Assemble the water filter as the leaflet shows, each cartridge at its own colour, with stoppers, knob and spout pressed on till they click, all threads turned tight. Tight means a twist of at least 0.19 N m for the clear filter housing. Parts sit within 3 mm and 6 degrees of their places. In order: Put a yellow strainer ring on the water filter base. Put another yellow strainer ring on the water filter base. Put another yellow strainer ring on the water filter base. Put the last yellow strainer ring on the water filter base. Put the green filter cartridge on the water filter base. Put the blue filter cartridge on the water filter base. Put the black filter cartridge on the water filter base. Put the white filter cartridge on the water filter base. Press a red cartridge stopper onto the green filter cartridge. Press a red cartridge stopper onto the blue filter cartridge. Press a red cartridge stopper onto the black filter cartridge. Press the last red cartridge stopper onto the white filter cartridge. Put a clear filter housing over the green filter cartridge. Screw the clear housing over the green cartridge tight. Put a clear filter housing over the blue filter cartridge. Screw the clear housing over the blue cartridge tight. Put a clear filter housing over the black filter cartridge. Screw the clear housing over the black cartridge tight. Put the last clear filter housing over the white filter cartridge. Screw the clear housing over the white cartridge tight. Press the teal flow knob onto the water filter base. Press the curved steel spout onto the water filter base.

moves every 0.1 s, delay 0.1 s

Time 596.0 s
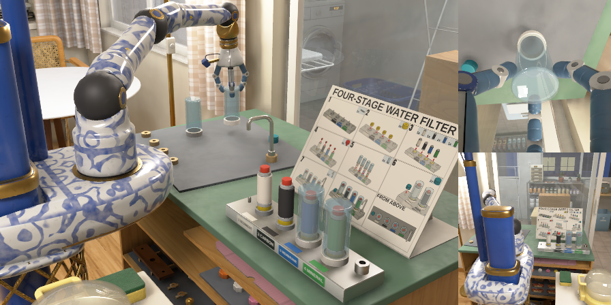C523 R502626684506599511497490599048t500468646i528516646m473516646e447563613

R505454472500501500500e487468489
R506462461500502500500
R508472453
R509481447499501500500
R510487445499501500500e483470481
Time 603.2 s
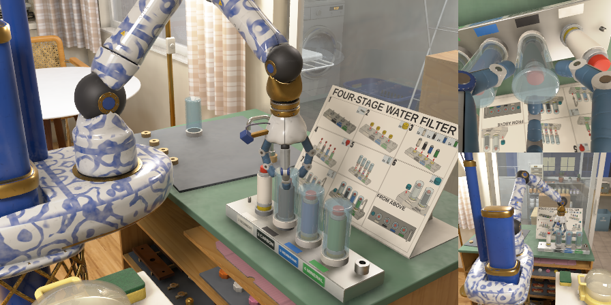C523 R531628513507600507513492599053t500465646i531518646m471517646e476523555

R500486500i506503500m492505500
R501486501496500503500t500495500m494503500
R501490502492500507500m498501500e502507519
R501500503e506510516
R500509501498500502500
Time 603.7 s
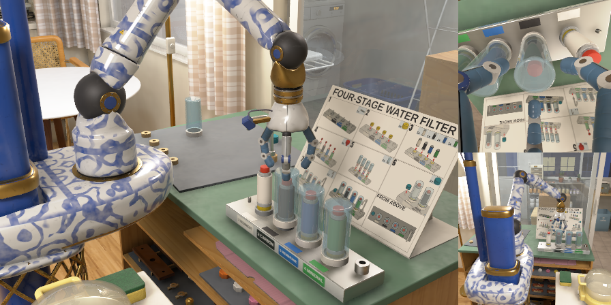C523 R531622513502600502514498599067t500459646i536521646m464521646e474522559

R499510499500498501500
R500507500500495500500
hold
hold
hold
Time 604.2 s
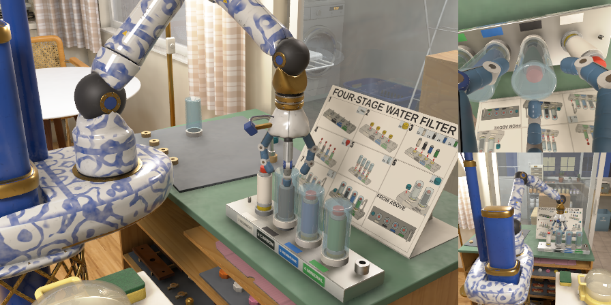C523 R531626513500600500509500600068t500458646i536521646m464521646e476524560

R500501500t500505500i496498500m504498500
hold
R499501499t500505500i496498500m504498500
Rt500505500i496498500m504498500
Rt500505500i496498500m504498500
Rt500505500i496498500m504498500
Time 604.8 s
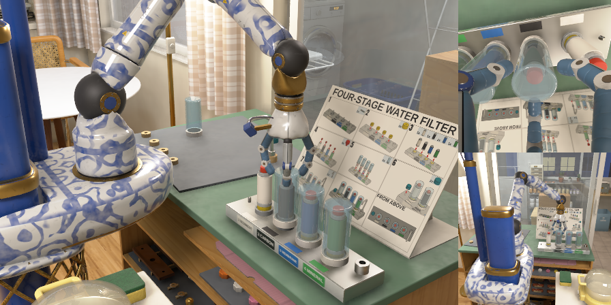C523 R531626513500600500509500600058t500464646i532519646m468518647e477524560

Rt500505500i496498500m504498500
Rt500499500i496498500m501500500
Rt500499500i499499500
R500500501500503500500t500507498i493496498m508495498
R500500500500524500500t500514496i486492495m515491495
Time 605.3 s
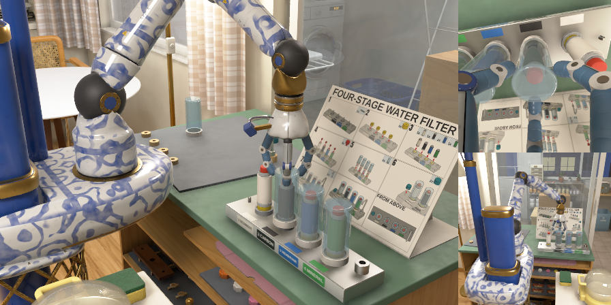C523 R531626513500600500510500600052t500466647i529516647m470517647e476524560

R500500500500546501500t500518494i480489492m521488492e507512516
R500500500500556501500
R501500500500558500500e509518521
R500500500500559500500i480490492m519488492
R500500500500559500500m518488492e510520519
